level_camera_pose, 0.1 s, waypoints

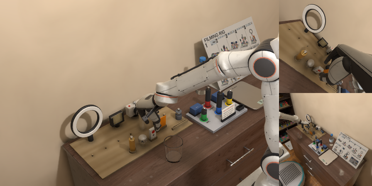R -12 964 1193, 14 98 16, -64 -4 77, 26, tips 21 34 177, 21 100 178, 9 61 105, -14 57 94, -31 55 85. Base. Camera 1862, -4 55 83, 100 7 0
R497741548514598516436496577026t500500500i500500500m500500500r500500500l500500500 B500500500

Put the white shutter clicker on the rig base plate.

R497742548514598516437496577025t500499500m500500501r500499500l500500499
